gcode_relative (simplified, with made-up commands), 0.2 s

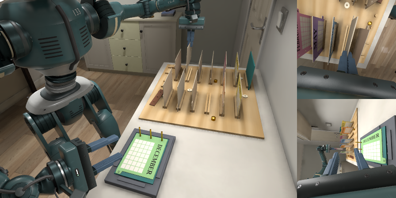R 464 -139 139, 18 97 -14, 30 -19 -94, 40. L 310 512 182, 0 -3 -100, -93 -35 1, 1. Base. Camera 768 -346 521, -54 62 -56, 78 63 -6

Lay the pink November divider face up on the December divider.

T1 G91 G1 X-9.3 Y22.2 Z23.2 A1.2 B-7.0 C1.6 S40.4
T2 G91 G1 X8.7 Y-22.5 Z40.1 A-1.9 B1.6 C-0.9 S0.3
